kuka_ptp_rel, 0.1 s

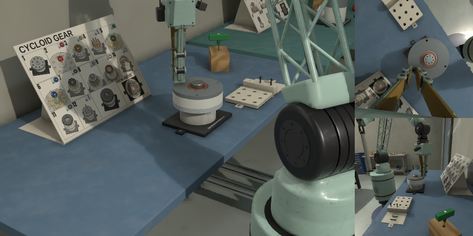R joints 101 25 116 0 40 104, -97 -635 139, 0 0 -100, 42 91 0, 14. Torso joints 31. Base. Camera 691 471 653, -52 -73 -44, -81 58 -2

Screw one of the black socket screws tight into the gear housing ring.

PTP_REL {A1 0.02, A2 -0.04, A3 0.07, A4 0.01, A5 -0.03, A6 -8.62}
